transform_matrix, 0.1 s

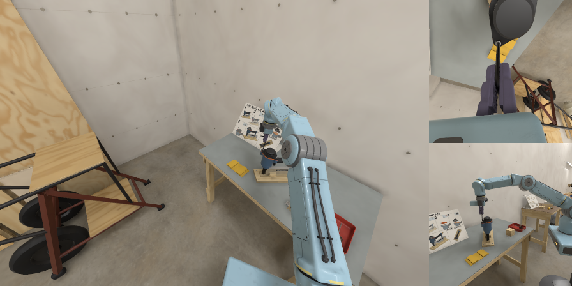R 722 166 1089, -1 0 -100, -98 -18 1, 4. Camera 21 214 1583, 73 27 -63, 34 -94 0
matrix: 0.179 -0.984 -0.011 0.722 -0.984 -0.179 0.003 0.166 -0.005 0.010 -1.000 1.089; gripper: 0.004

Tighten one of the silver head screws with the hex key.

matrix: -0.279 -0.960 -0.008 0.724 -0.960 0.279 -0.001 0.167 0.003 0.007 -1.000 1.089; gripper: 0.000
